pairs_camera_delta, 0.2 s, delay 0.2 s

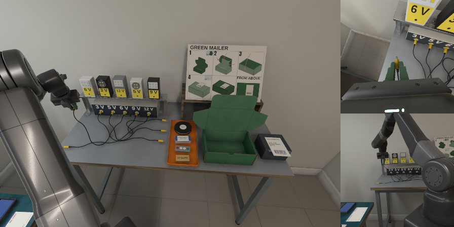R -510 -32 870, -13 46 88, 95 -19 23, 11. Base. Head -47 39. Camera 696, 0 -78 -63

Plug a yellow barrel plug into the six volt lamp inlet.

position x=+15 y=-42 z=+52 rotation rx=+0.2 ry=+15.0 rz=+12.1 grip=-11 | base forward=+0 left=+0 turn_left=+0.0
